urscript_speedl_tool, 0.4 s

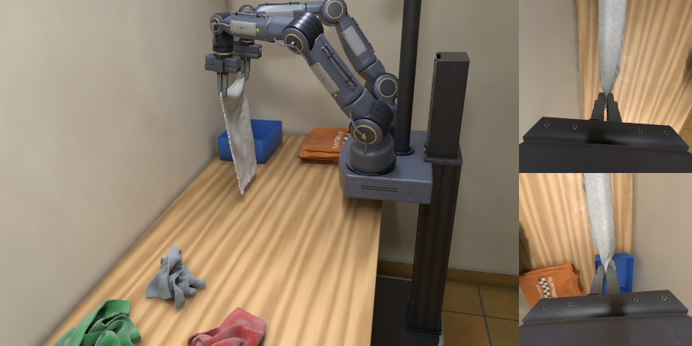R -77 398 1784, -10 99 3, -95 -10 29, 4. L -146 398 1554, -10 99 3, 95 10 -30, 4. Base. Camera 809, -2 41 91, 100 5 0

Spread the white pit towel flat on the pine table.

speedl(in_tool([0.067, 0.148, 0.000, -0.50, 0.00, -0.04]), a=5) # right
rq_move(241) # right
speedl(in_tool([-0.082, -0.140, -0.002, 0.52, -0.01, -0.05]), a=5) # left
rq_move(245) # left
set_base([0.000, 0.000, 0.000])
